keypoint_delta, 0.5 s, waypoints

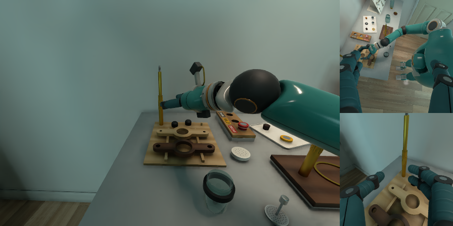R 9 142 401, -54 35 77, 82 -1 58, 44, tips 0 -31 146, 12 30 147, -12 30 147. L -125 -329 164, 69 72 -6, 9 -17 -98, 126, tips 0 75 145, 12 -74 147, -12 -74 147. Base. Head -9 24. Camera 1052, 0 41 91, 100 0 0

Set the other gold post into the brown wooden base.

R468545540526485533529485511t500500500i500501500m500500500 L500500500 B500500500
